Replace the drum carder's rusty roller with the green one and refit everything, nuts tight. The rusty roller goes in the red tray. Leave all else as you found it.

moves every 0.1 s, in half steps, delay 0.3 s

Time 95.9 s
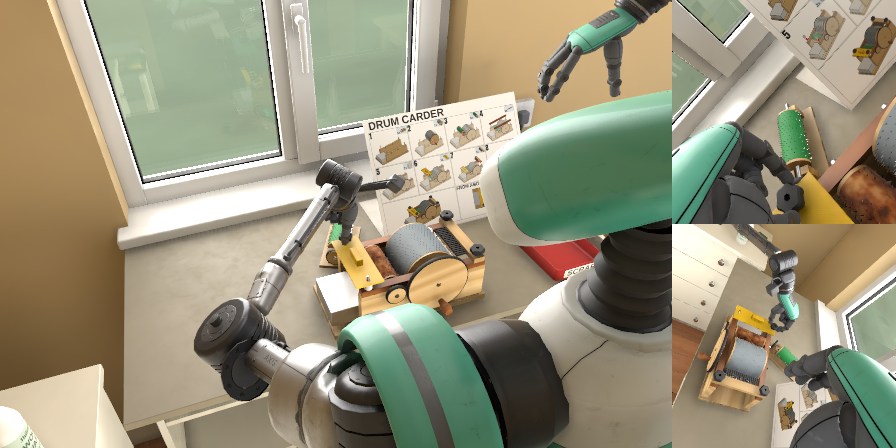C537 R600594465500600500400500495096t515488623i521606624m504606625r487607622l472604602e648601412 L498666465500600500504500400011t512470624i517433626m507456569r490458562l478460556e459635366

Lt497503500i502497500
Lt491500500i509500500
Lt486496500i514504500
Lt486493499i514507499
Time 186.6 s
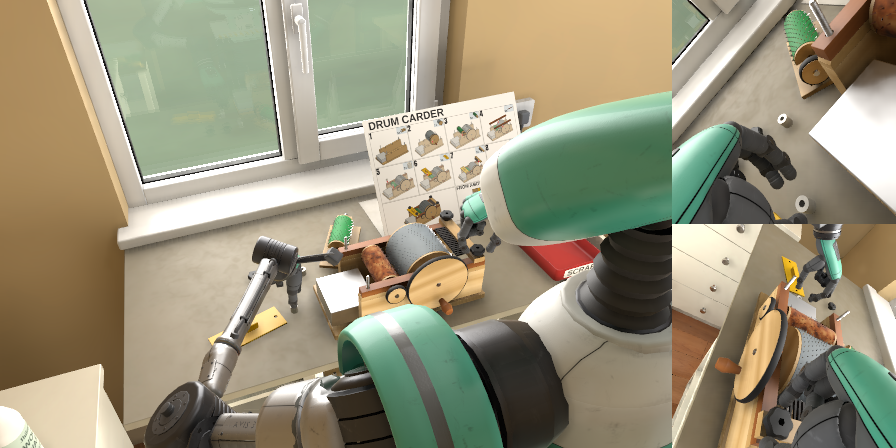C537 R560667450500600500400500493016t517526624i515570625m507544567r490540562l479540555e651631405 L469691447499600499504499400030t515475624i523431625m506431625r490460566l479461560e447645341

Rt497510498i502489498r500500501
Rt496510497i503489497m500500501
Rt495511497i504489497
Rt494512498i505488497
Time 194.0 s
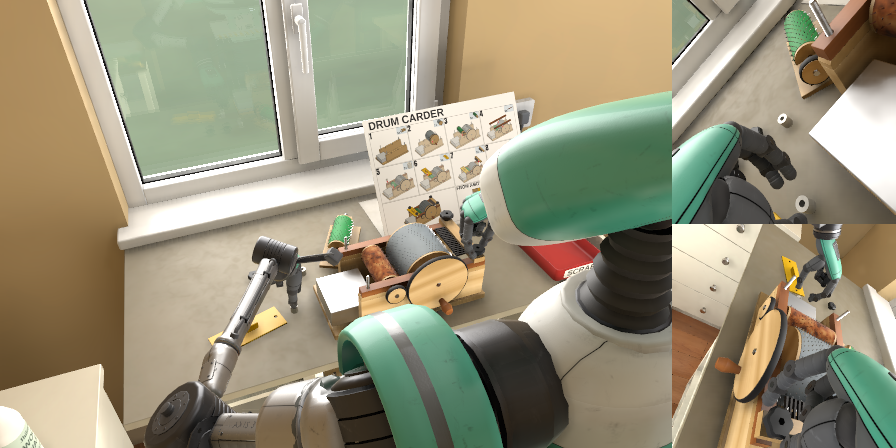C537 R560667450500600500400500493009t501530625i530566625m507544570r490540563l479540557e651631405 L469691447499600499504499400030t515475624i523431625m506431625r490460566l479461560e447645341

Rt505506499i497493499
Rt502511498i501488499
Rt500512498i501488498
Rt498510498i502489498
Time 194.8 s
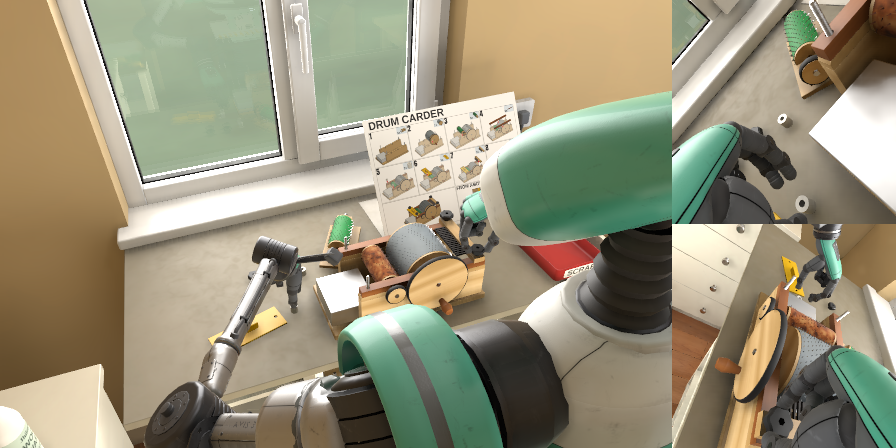C537 R560667450500600500400500493011t516529624i515566625m507544570r490540563l479540557e651631405 L469691447499600499504499400030t515475624i523431625m506431625r490460566l479461560e447645341

Rt496514498i505488497
Rt497515498i503487497
Rt499515498i501488497
Ri499489497
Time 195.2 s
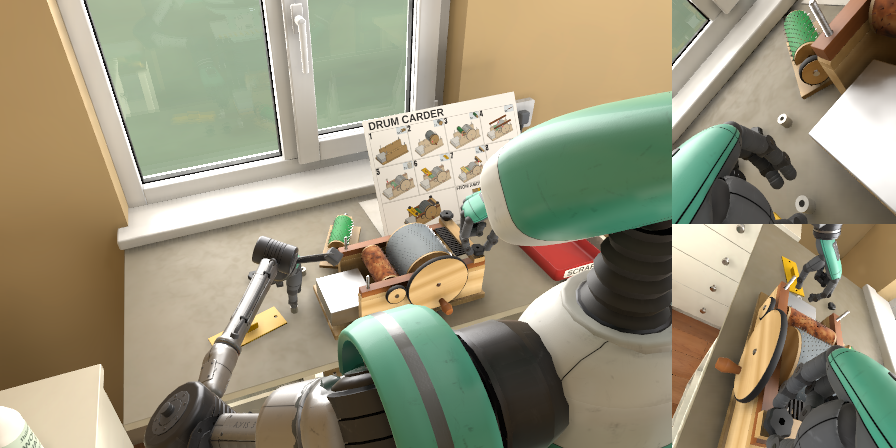C537 R560667450500600500400500493009t508530625i523564625m507544570r490540563l479540557e651631405 L469691447499600499504499400030t515475624i523431625m506431625r490460566l479461560e447645341

Rt496502499i504501500
Rt495499499i505504500
Rt497497500i503505501
Rt504494500i497507500
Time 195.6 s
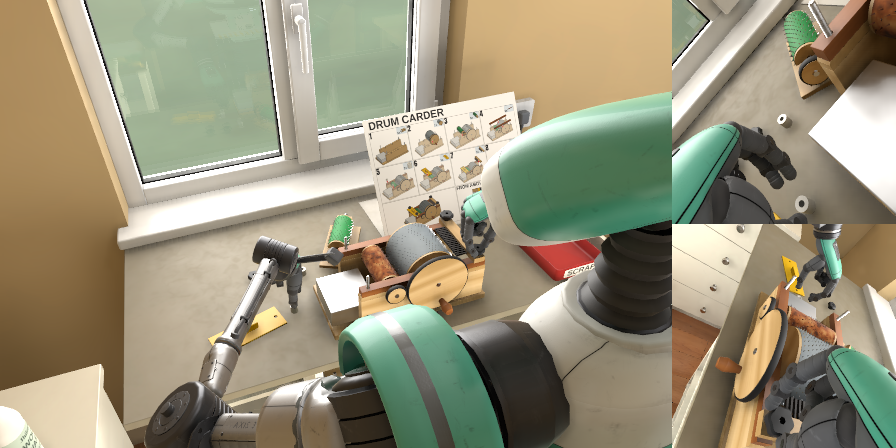C537 R560667450500600500400500494002t501534625i528559625m507544570r490540563l479540557e651631405 L469691447499600499504499400030t515475624i523431625m506431625r490460566l479461560e447645341

Rt512492500i488508500
Rt517493500i484507500
Rt514497500i488502500
Rt507503499i494496499
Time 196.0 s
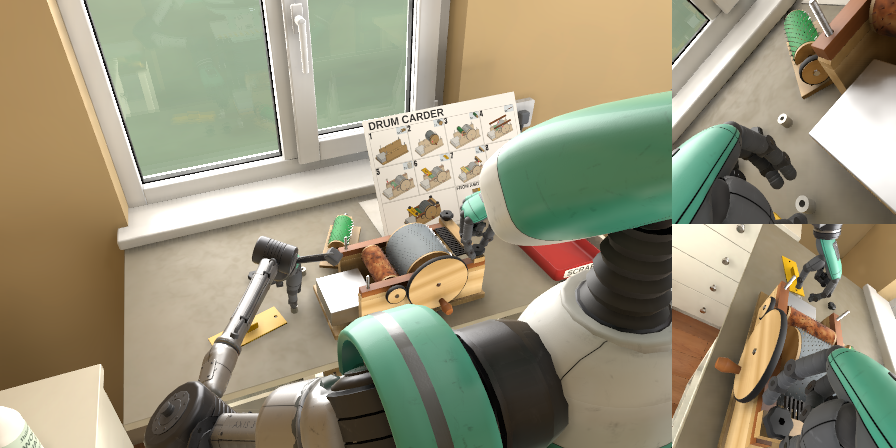C537 R560667450500600500400500493010t501530624i529566625m507544570r490540563l479540557e651631405 L469691447499600499504499400030t515475624i523431625m506431625r490460566l479461560e447645341

Rt502510498i499490498
Rt500513498i501488498
Rt498510498i502489498
Rt497510498
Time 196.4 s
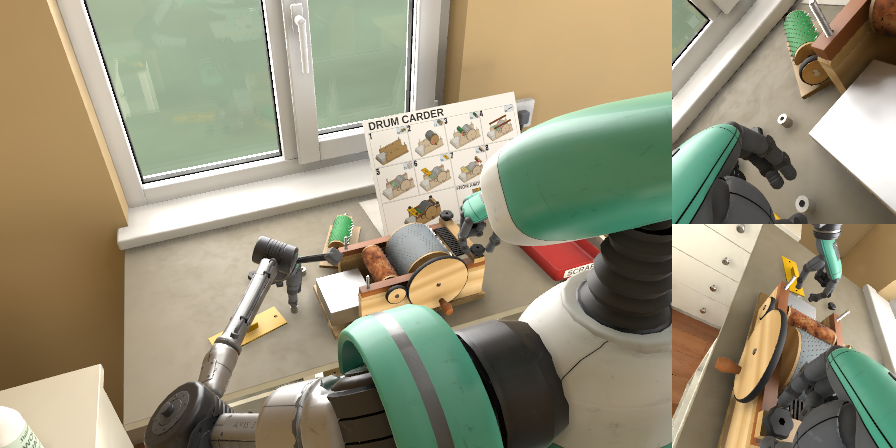C537 R560667450500600500400500493014t516527624i515568625m507544570r490540563l479540557e651631405 L469691447499600499504499400030t515475624i523431625m506431625r490460566l479461560e447645341

Rt496510498i503489498
Rt496511497i505489497
Rt495512497i505488497
Rt495514498i505488497
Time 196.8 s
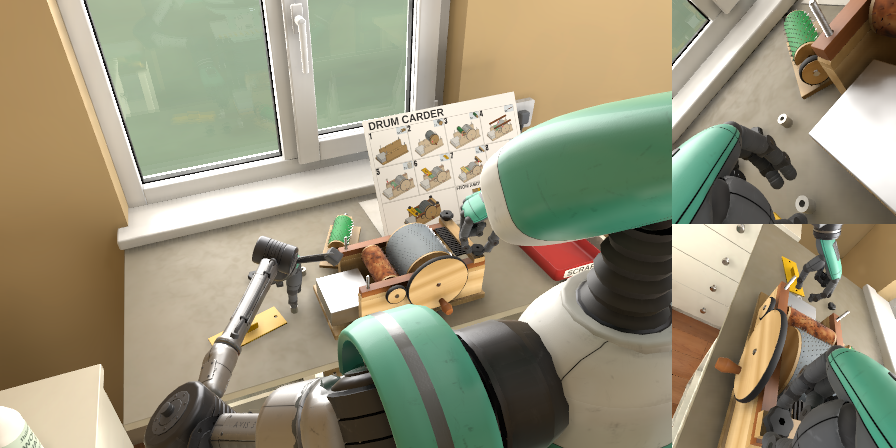C537 R560667450500600500400500493011t515529624i515566625m507544570r490540563l479540557e651631405 L469691447499600499504499400030t515475624i523431625m506431625r490460566l479461560e447645341

Rt496515498i504487497
Rt498515498i503488497
Ri501488497
Rt496503499i503500500
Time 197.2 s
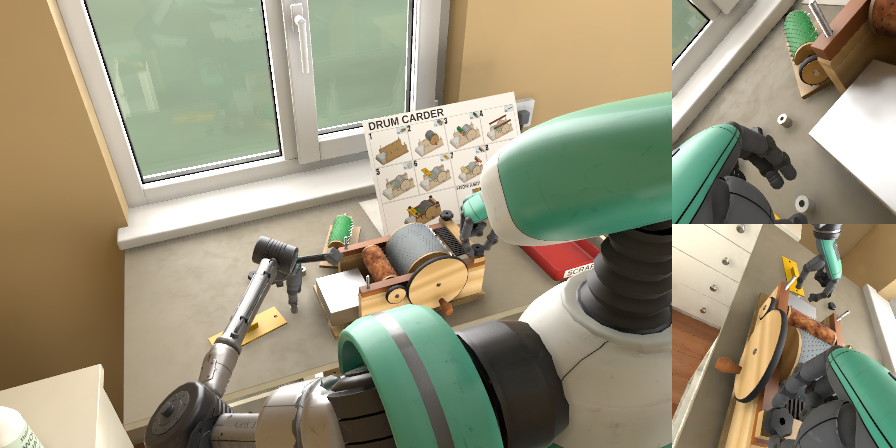C537 R560667450500600500400500493007t505531625i524563625m507544570r490540563l479540557e651631405 L469691447499600499504499400030t515475624i523431625m506431625r490460566l479461560e447645341

Rt495500500i504503501
Rt496498500i504504500
Rt501496500i499506500
Rt509493500i491508500
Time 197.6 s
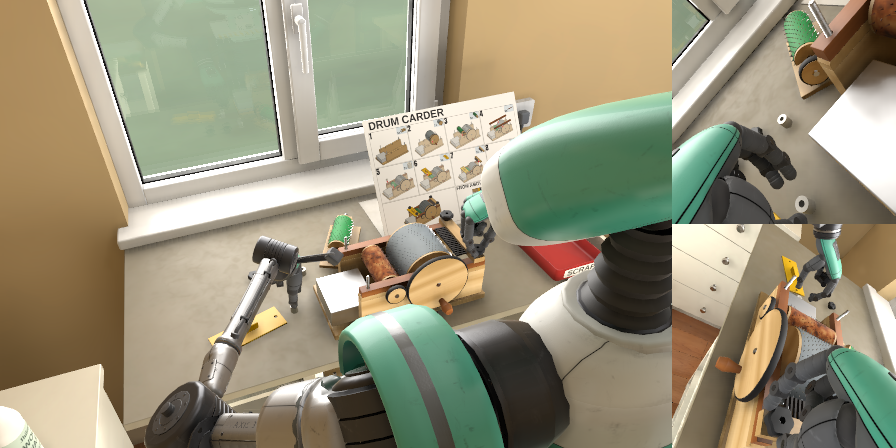C537 R560667450500600500400500493004t499533624i530560625m507544570r490540563l479540557e651631405 L469691447499600499504499400030t515475624i523431625m506431625r490460566l479461560e447645341

Rt515492500i485508500
Rt516494500i486505500
Rt510500500i492499500
Rt505507498i498492499
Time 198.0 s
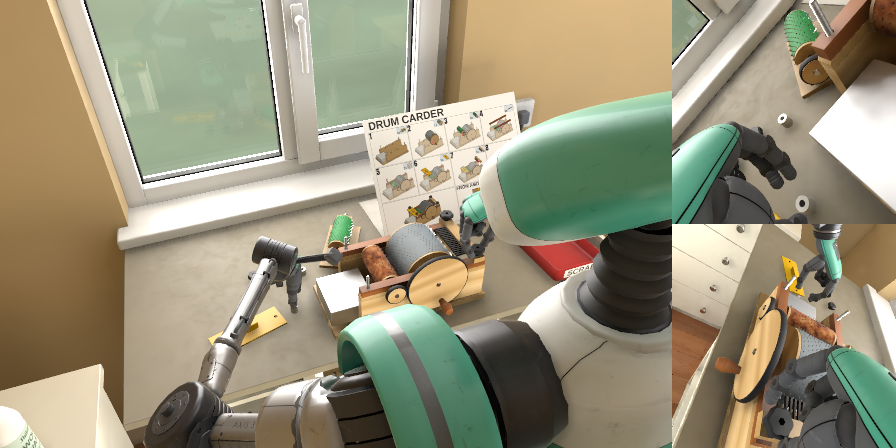C537 R560667450500600500400500493012t504529624i525568625m507544570r490540563l479540557e651631405 L469691447499600499504499400030t515475624i523431625m506431625r490460566l479461560e447645341

Rt501512498i501487498
Rt498511498i502488498
hold
Rt497510498
